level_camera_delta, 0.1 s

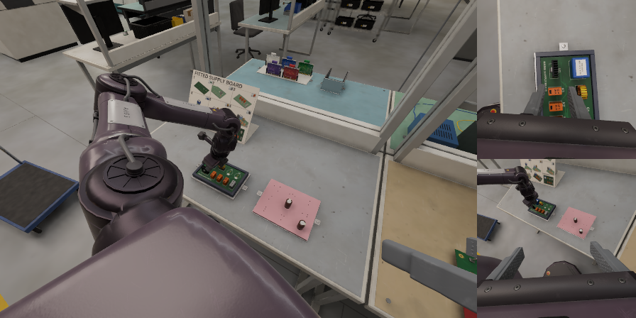R 210 210 57, -22 74 64, 97 22 9, 110. L -115 637 524, -32 91 26, 62 0 78, 37. Base. Camera 742, 0 75 66, 100 0 0

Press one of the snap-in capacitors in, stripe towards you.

R501500500500500500500 L542499473500517500500 B500500500
